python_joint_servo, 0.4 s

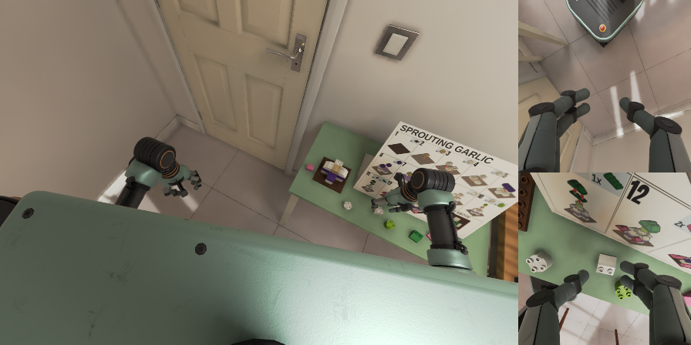R joints -2 29 92 29 -90 82, 407 -403 795, 0 0 -100, 14 -99 0, 44, tips 0 -31 145, 12 30 146, -12 30 147. L joints -18 25 124 24 -103 -34, 317 309 868, 0 0 -100, -67 74 0, 42, tips 0 30 146, 12 -29 147, -12 -28 146. Torso joints 791. Base. Camera 112 11 1531, 43 8 -90, 19 -98 0
right.servo_j([-0.032, 0.502, 1.598, 0.499, -1.566, 1.439])
right.gripper.move(0.044)
right.move_thumb(0.000, -0.031, 0.145)
right.move_index(0.012, 0.030, 0.146)
right.move_middle(-0.012, 0.030, 0.147)
left.servo_j([-0.312, 0.439, 2.172, 0.427, -1.805, -0.590])
left.gripper.move(0.042)
left.move_thumb(0.000, 0.030, 0.146)
left.move_index(0.012, -0.029, 0.147)
left.move_middle(-0.012, -0.028, 0.146)
torso.move(0.791)
base.move(0.000, 0.000, 0.000)

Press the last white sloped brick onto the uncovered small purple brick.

right.servo_j([-0.010, 0.466, 1.513, 0.465, -1.513, 1.387])
right.move_thumb(0.000, -0.032, 0.146)
right.move_index(0.012, 0.030, 0.147)
left.move_thumb(0.000, 0.029, 0.146)
left.move_middle(-0.012, -0.029, 0.146)
